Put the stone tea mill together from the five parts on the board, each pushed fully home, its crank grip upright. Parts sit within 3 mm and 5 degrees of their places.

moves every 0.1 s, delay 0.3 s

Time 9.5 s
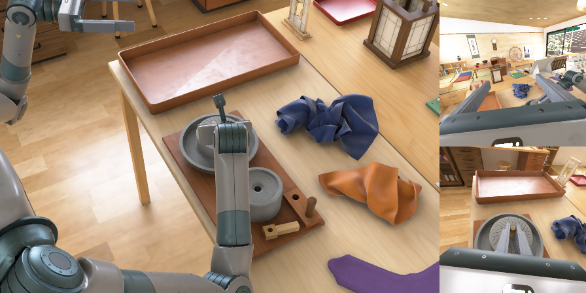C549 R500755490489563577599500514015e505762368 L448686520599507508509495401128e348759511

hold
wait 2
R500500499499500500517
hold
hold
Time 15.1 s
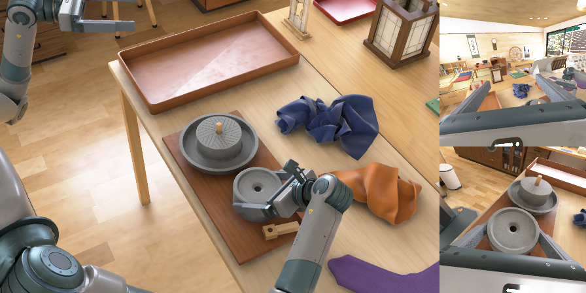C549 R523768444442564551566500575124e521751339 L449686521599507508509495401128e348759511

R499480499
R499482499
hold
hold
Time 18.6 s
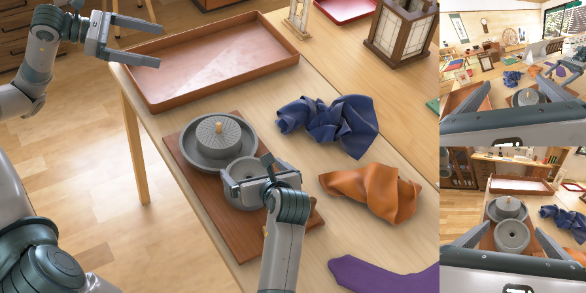C549 R520747446477554581596500527128e515757320 L464700503596527505506497400128e363754515

R504520480510503503500 L536534454502504520500e556471500
R502523489509503503500 L535533454503503520500e549459507
R500524497508503502500 L534533456503503520500e546452508
R498520503506503502500 L534533457503503520500e548453502
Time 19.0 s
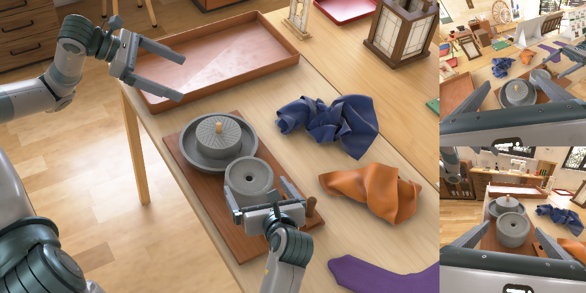C549 R523752434479541589597501523128e505763306 L480714485586552501501500400128e385749515

R498515506504502501500 L535534458502503519500e550459493
R498509505 L535534457502503518500e550462487
R499504502501500500500 L535534458502503517500e551472477
L534534462502502516500
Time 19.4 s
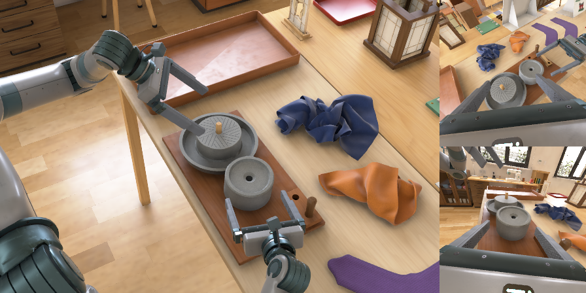C549 R523760432481531593598502519128e495770301 L493726470570571500497504400128e403734516

L531534466502502514500
L525530475502502510500
L518524484501501507500
R498498501 L509514492
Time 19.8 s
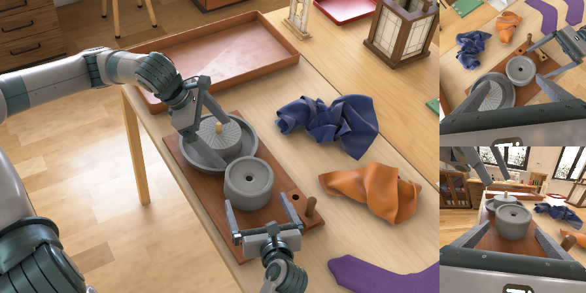C549 R523763433481529594598502519128e493771302 L506739455553585501493506400128e421723509

hold
hold
hold
hold
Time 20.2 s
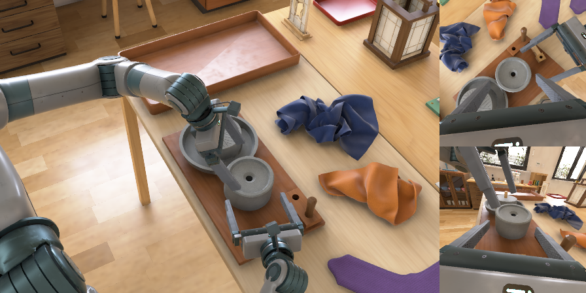C549 R523763433481529594598502519128e493771302 L514748448543590503491507401128e430723501

hold
L499499500
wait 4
R498499501 L499499501
hold
hold
L498498500
hold
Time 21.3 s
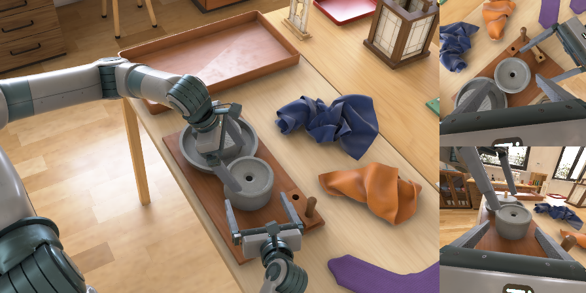C549 R523762433481529594598502519128e493771302 L514749448544590502491507401128e430724501

hold
R497500507 L501505501
R496502514 L504511501
R495505522 L507518501500501500500
R495507525 L509521501
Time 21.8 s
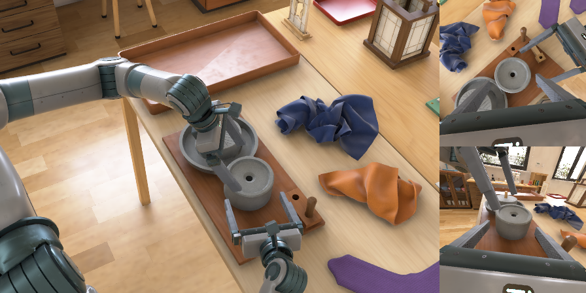C549 R523762433481529594598502519128e493771302 L514749448544590502491507401128e430724501

R493507527 L510522500
R493507527e497511526 L510522500
R493507526 L509521500
R494506525 L509520501
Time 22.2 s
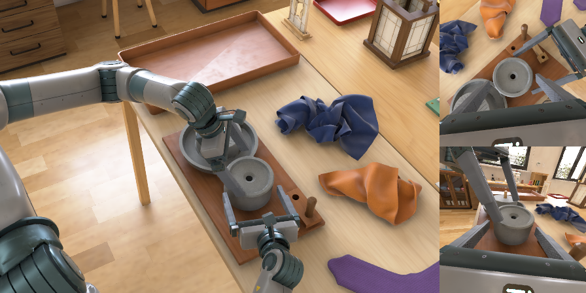C549 R522764440481529594598502519128e493773308 L516754448543590502490507401128e430726500

R495505521 L507516501
R496503516 L505512501
R497501509 L502506500
hold
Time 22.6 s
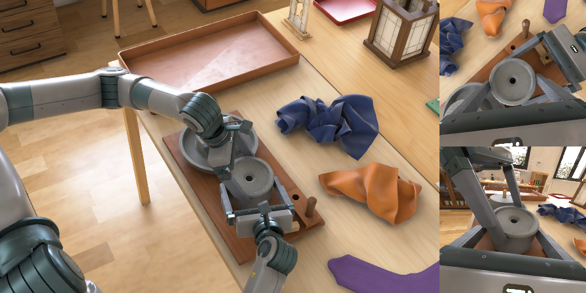C549 R520767450481529594598502519128e492776316 L521763448543590502490507401128e429730498

hold
R499499500
R499499500501500500481 L499499500500500500481
hold
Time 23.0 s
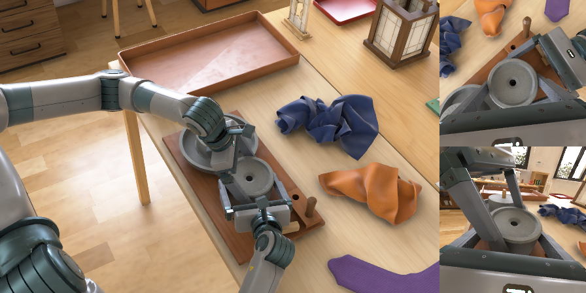C549 R519768453481529594598502519128e492777320 L522766448544590502490507401128e429731497

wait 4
R499497500499500499500 L499497500499500499500
R499495499498500499500 L499494500498500499500
R499492499497500498500 L499491500497500498500
R500489498496500497500 L499488499495500497500
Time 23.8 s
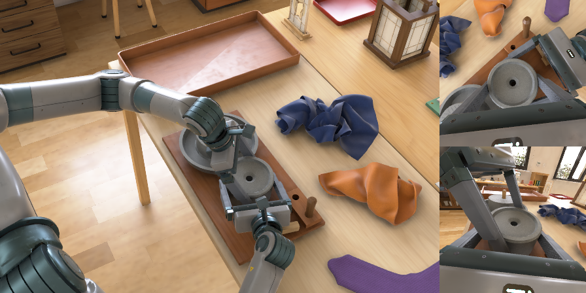C549 R519768453481528594598502519125e492777320 L522766448544590502490507401125e429732497

R499486498496500497500 L499485499495500497500
R499485498497500498500 L499484499496500497500
L498488499
R499493498500500499500 L499492499
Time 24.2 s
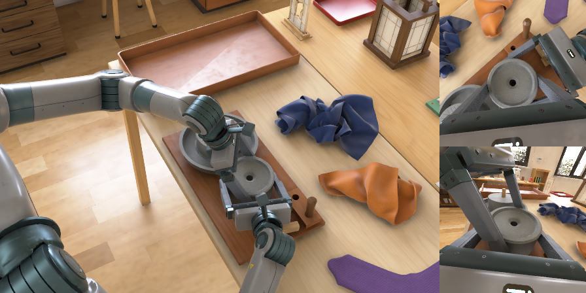C549 R520768453482533593598502519125e494776320 L522765448545590499490504401125e428732498

hold
hold
hold
hold
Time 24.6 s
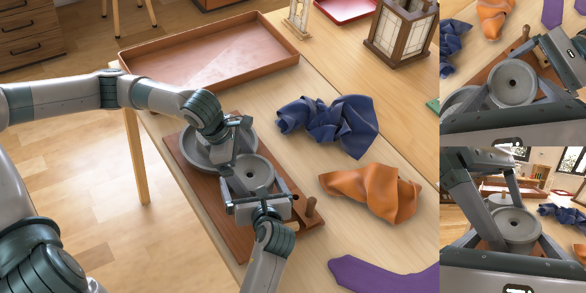C549 R520765453483536592598501519125e497774320 L522762448546589496490501400125e428732499

hold
R498491499 L498491500
R497485499 L498485500
R497477500501501500500 L497477501
R497471501 L497471502499501499500
R496463503501503500500 L496464505499502499500
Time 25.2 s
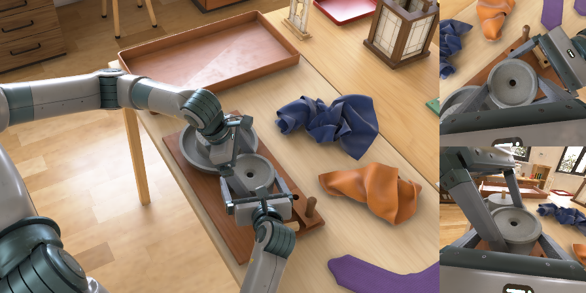C549 R520764453483536592598500518125e497774320 L522762448546589496490501400125e428732499

R495458506501504499500 L494459508499503499500
R491456513501504499500 L490458514500504499500
R488457519501504499500 L487459521500504499500
R484463526501505500500 L483465528500504500500
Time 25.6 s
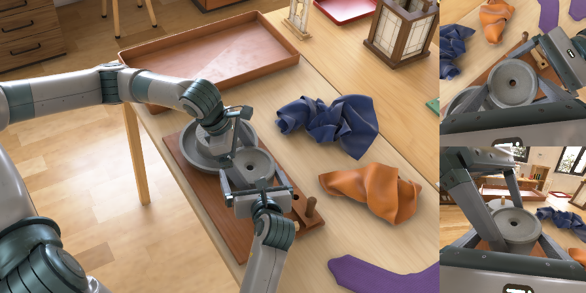C549 R520756453484537592599501517125e501771322 L522753449546588495489500401125e429727500

R482469531501505500500e501501544 L481471533500505500500
R480477536501505499500 L478479538500505500500
R478482538502505499500 L477485540500505499500
R477488539502505499500 L476490541500505499500
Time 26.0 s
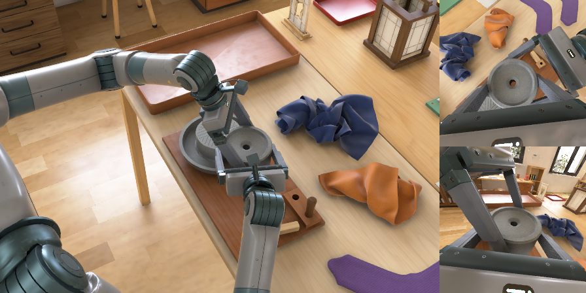C549 R516743459490537592599500511125e505768331 L519740455546588492483500401125e427719506

R477491539502505500500 L476494541500504499500e468503521
R478493538501504500500 L476496540500504500500
R478496536501504500500 L478499538500503500500
R481499531 L480502533500503500500
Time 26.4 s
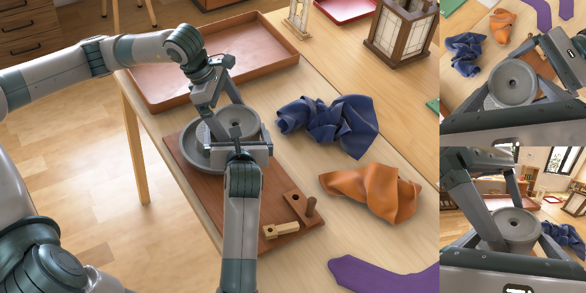C549 R510738473496538593600500504125e503769348 L512735468546588488476499403125e417717515

R484502525501502499500 L484505527
R489504515502502499500 L489508517500501500500
R494506507 L493509509501501500500
R497503501 L497506503
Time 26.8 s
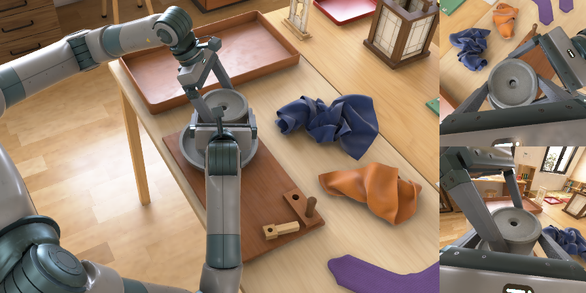C549 R503738485500538592600500500125e498771363 L505735480546588486472499404125e406718521

L498502500
hold
hold
hold
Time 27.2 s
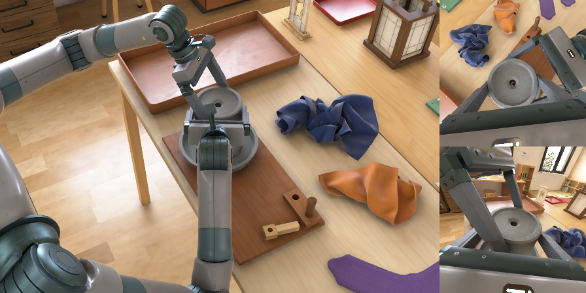C549 R500741491502538593600500498125e494773366 L502739486545588485470499405125e401720523

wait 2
R499495497 L499498499
R500496497 L499500499
R500498497502500500500 L500501499
R500498496 L500502498
R500499496 L499502498501500500500
R499500496 L499503498
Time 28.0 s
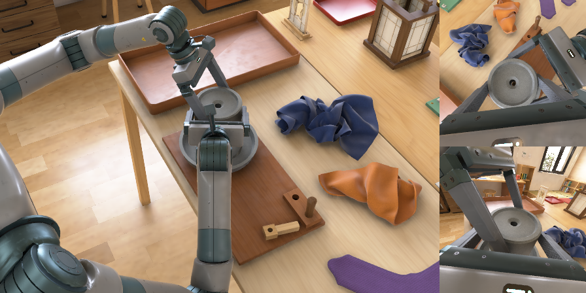C549 R500742491502537593600500498125e493773365 L502739487546588485470499405125e401720523

R499501497 L499504499
R499501498 L499504500
R499501498 L499504500
R499501497 L499504499
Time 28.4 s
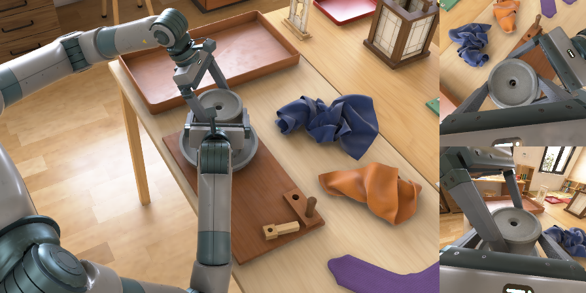C549 R501744491502537593600500498125e493774364 L502741486545588485470500405125e401721523

R499502497 L498505499
R499501497 L498504499
R499502497 L499505499
R499501497 L499504499
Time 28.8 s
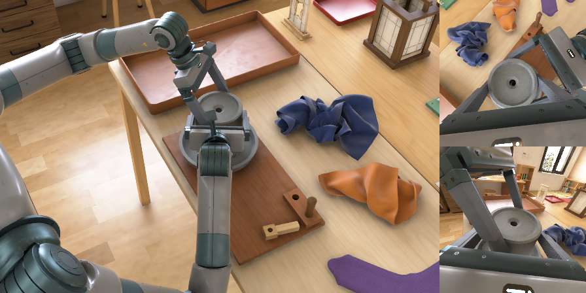C549 R501746491502537593600500498125e492775363 L502743486545588485470500405125e401722522

R499502497 L499505499
R499501497 L499504499
R499501497 L499504499
R499501497 L499504499
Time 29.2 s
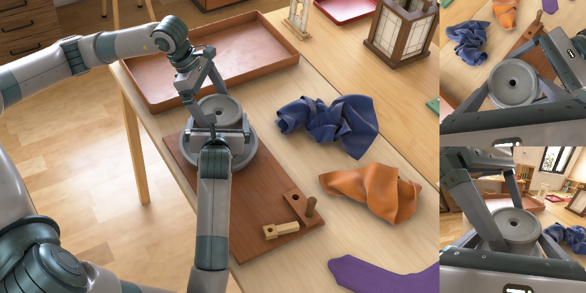C549 R501748491502537593600500498125e491776362 L502746486545588485470500405125e400724522

R499501497 L499504499
R499501497 L499504499
R499501497 L499504499
R499500497 L498503499
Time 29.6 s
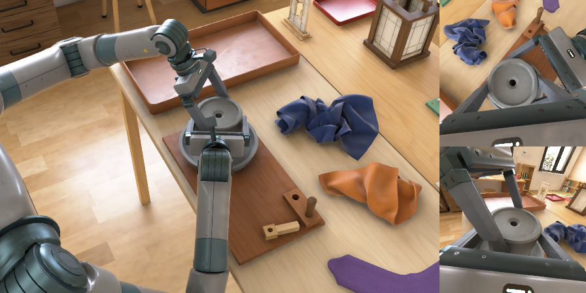C549 R501751491502537593600500498125e490777361 L502748486545588485470500405125e399725522

hold
hold
R499497498 L499499499
hold
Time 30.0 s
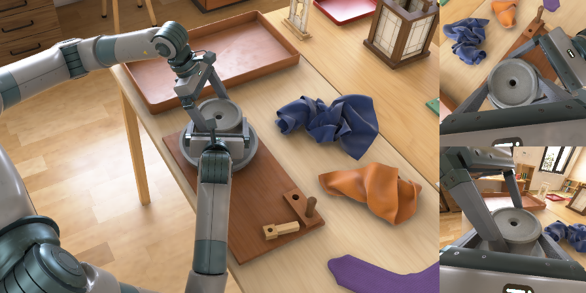C549 R501752491502536593600500498125e490777360 L502749486546588485470500405125e399726522

hold
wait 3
R499500498500500500510
hold
R499502498500500500500
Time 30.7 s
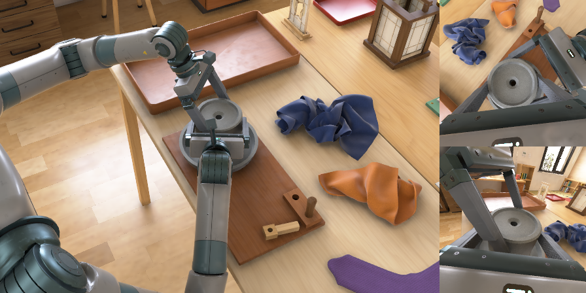C549 R501752491502536593600500498125e490777360 L502749486546588485470500405125e399726522

R500502497
R499499491
R499494482
R499489471
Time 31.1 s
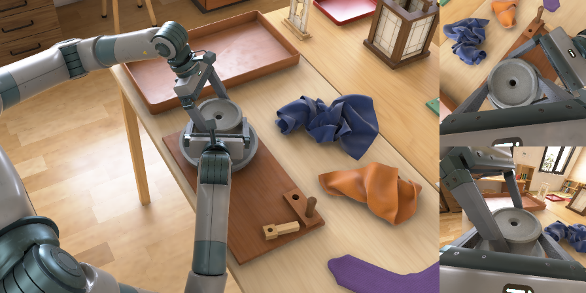C549 R500752491502536593600500498128e489777360 L502749486546588485470500405125e399726522

R499484462
R498482456
R499483453498500500500
R508488453493500500500
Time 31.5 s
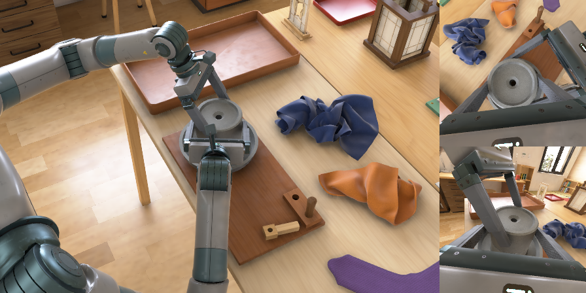C549 R500750484502536593600500497128e490778356 L502749486546588485470500405125e399726522

R518494454486501501500
R526500456482501501500 L498499499501504501500
R530503458479501501500 L498498499501508501500
R531505461479501501500 L498498498501515500500
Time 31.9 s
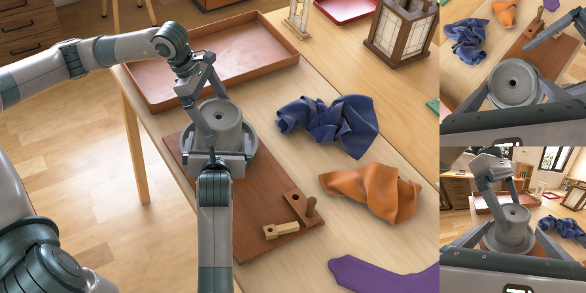C549 R502745468503540592600500497128e495777345 L502749486546588485470500405125e399726522

R531504464480501500500 L498498498500521500500
R525503470484501500500 L498497498500524499500
R519502476489501500500 L498497499500524500500
R511501486 L499497498500524500500
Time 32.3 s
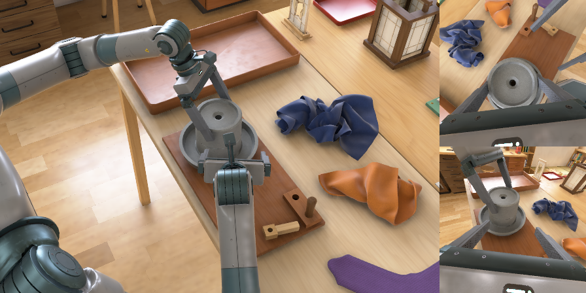C549 R512747454503561579600500496128e508765339 L502749486543588481461500408125e399725522

L499497498500524500500
R501499498499500500500 L498496498499525500500
L498497498499525499500
L498497499500524500500
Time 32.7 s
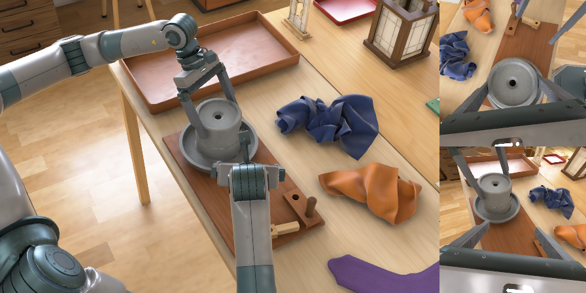C549 R519748446504570571600500495128e515758336 L502750486536589470436500423125e400723522

L498497499500524500500
L497497499500524500500
L497497499499523500500
L498497499499520500500
